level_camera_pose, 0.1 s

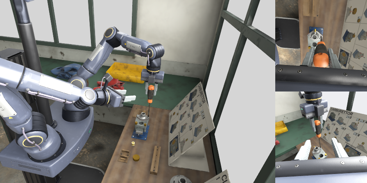R -19 444 732, 69 30 66, 69 0 -72, 54. L 97 504 870, 0 100 0, 98 0 -20, 33. Base. Camera 757, 3 50 87, 100 -5 0
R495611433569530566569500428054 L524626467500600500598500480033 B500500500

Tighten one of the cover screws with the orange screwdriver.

L524627467500600500573500432000
